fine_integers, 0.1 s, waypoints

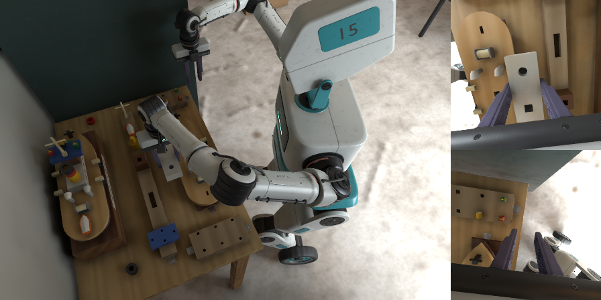R 436 -308 138, 0 0 -100, -93 -36 0, 35. L 515 68 134, -1 0 -100, 94 35 -1, 54. Base. Camera 346 599 1011, -2 -54 -84, -100 4 0
43573,-30793,13772,-25883,17804,-40,3488,51455,6769,13351,-17844,-25769,65,5370,0,0,0

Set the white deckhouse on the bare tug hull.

43563,-30789,13821,-25879,17848,49,3488,47285,852,14535,-18043,-25643,43,4371,-9,-2,-2
